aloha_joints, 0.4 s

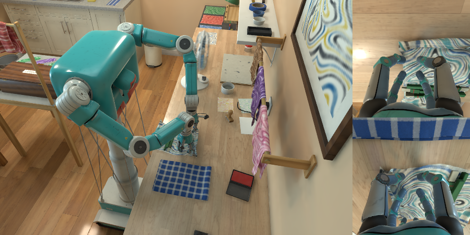R joints 43 7 -53 71 38 -89 -79, 429 -36 942, 1 1 -100, -71 70 0, 36, tips 0 -26 123, 25 0 124, 0 24 123, -24 0 123. L joints 84 23 -121 82 92 -41 -148, 431 119 942, 1 0 -100, 72 -69 1, 35, tips 0 24 123, 24 0 123, 0 -24 124, -23 0 123. Torso joints 680. Base. Camera 582 -909 2011, -16 71 -69, 98 22 -1
[1.472, 0.396, -2.120, 1.432, 1.614, -0.707, -2.580, 0.28, 0.000, 0.024, 0.123, 0.024, 0.000, 0.123, 0.000, -0.024, 0.124, -0.023, 0.000, 0.123, 0.749, 0.123, -0.928, 1.236, 0.662, -1.557, -1.372, 0.29, 0.000, -0.026, 0.123, 0.025, 0.000, 0.124, 0.000, 0.024, 0.123, -0.024, 0.000, 0.123, 0.680, 0.000, 0.000, 0.000]

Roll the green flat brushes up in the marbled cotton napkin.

[1.584, 0.442, -2.209, 1.787, 1.200, -0.679, -2.047, 0.32, 0.000, 0.026, 0.123, 0.027, 0.000, 0.123, 0.000, -0.027, 0.123, -0.026, 0.000, 0.123, 0.629, 0.222, -0.983, 1.616, 0.555, -1.670, -1.207, 0.32, 0.000, -0.027, 0.123, 0.027, 0.000, 0.123, 0.000, 0.027, 0.123, -0.027, 0.000, 0.123, 0.679, 0.000, 0.000, 0.000]
